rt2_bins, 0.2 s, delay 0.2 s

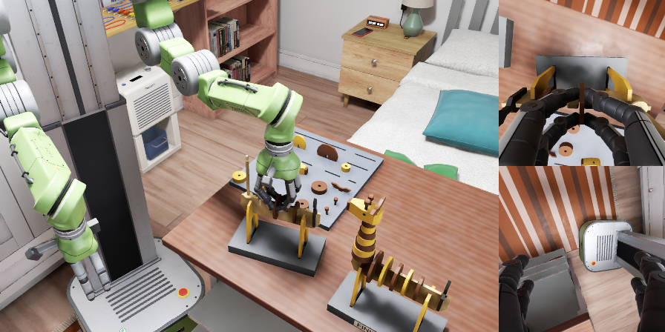R 392 -193 91, -23 0 -97, -97 1 23, 126, tips 18 -74 147, 18 74 147, -18 74 147, -18 -74 147. L 574 220 161, 0 0 -100, -88 -48 0, 0, tips 18 7 146, 18 -8 146, -18 -8 146, -18 7 146. Base. Camera 1124 -289 855, -62 48 -62, 63 77 -3

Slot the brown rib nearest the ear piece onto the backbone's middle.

0 128 128 128 128 128 128 0 128 128 128 128 128 128 128 128 128 128 128 128 128 128 126 128 128 128 255 128 128 128 128 128 128 128 128 128 128 128 128 128 128 128
